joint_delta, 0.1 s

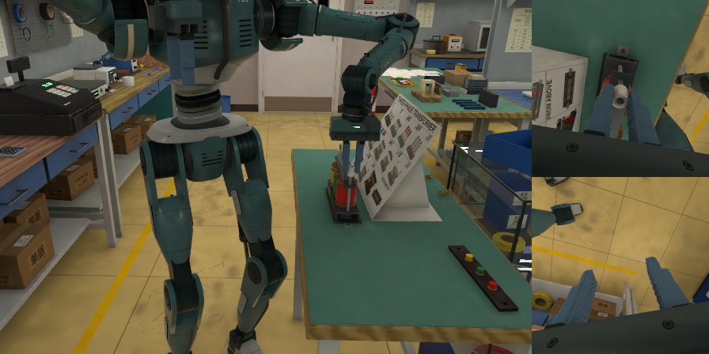R joints 124 47 -107 109 -66 91 -31, 413 -197 398, 0 0 -100, 100 -1 0, 57. L joints 81 54 -102 115 76 -74 34, 391 216 145, 1 -1 -100, -50 -87 0, 17. Torso joints 453. Base. Camera 1176 -445 525, -81 44 -37, 48 88 0

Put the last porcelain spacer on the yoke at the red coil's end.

L483495494490484515501496 B500500500
